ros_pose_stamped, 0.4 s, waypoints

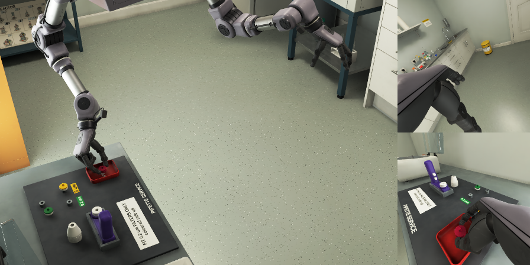R 235 -328 816, 54 21 -82, 25 -97 -9, 16, tips 14 25 124, 22 65 125, 5 45 63, -12 42 56, -28 40 51. L 577 429 1061, 13 -4 -99, -86 -50 -9, 96, tips 15 12 123, 26 -105 124, 5 -106 125, -16 -106 122, -40 -102 103. Base. Camera 1515 -968 1990, -61 52 -60, 66 75 -2
right_pose: {position: {x: 0.2352, y: -0.3283, z: 0.8161}, orientation: {x: -0.947, y: -0.106, z: -0.293, w: 0.078}}
right_gripper: {position: 0.0155}
right_thumb: {thumb_x: 0.0145, thumb_y: 0.0246, thumb_z: 0.1243}
right_index: {index_x: 0.0221, index_y: 0.0654, index_z: 0.1255}
right_middle: {middle_x: 0.0050, middle_y: 0.0448, middle_z: 0.0630}
right_ring: {ring_x: -0.0117, ring_y: 0.0420, ring_z: 0.0556}
right_little: {little_x: -0.0277, little_y: 0.0399, little_z: 0.0507}
left_pose: {position: {x: 0.5767, y: 0.4291, z: 1.0610}, orientation: {x: -0.863, y: 0.500, z: -0.065, w: 0.017}}
left_gripper: {position: 0.0960}
left_thumb: {thumb_x: 0.0150, thumb_y: 0.0120, thumb_z: 0.1231}
left_index: {index_x: 0.0259, index_y: -0.1054, index_z: 0.1244}
left_middle: {middle_x: 0.0050, middle_y: -0.1062, middle_z: 0.1253}
left_ring: {ring_x: -0.0161, ring_y: -0.1063, ring_z: 0.1217}
left_little: {little_x: -0.0397, little_y: -0.1020, little_z: 0.1032}
base: {forward: 0.0000, left: 0.0000, turn_left: 0.000}

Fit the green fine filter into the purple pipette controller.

right_pose: {position: {x: 0.2394, y: -0.3651, z: 0.8451}, orientation: {x: -0.950, y: -0.079, z: -0.295, w: 0.070}}
right_gripper: {position: 0.0250}
right_thumb: {thumb_x: 0.0145, thumb_y: 0.0182, thumb_z: 0.1243}
right_index: {index_x: 0.0231, index_y: 0.0734, index_z: 0.1255}
right_middle: {middle_x: 0.0050, middle_y: 0.0438, middle_z: 0.0720}
right_ring: {ring_x: -0.0116, ring_y: 0.0400, ring_z: 0.0642}
right_little: {little_x: -0.0267, little_y: 0.0377, little_z: 0.0580}
left_pose: {position: {x: 0.5767, y: 0.4290, z: 1.0607}, orientation: {x: -0.863, y: 0.500, z: -0.065, w: 0.017}}
base: {forward: 0.0000, left: -0.0001, turn_left: 0.000}
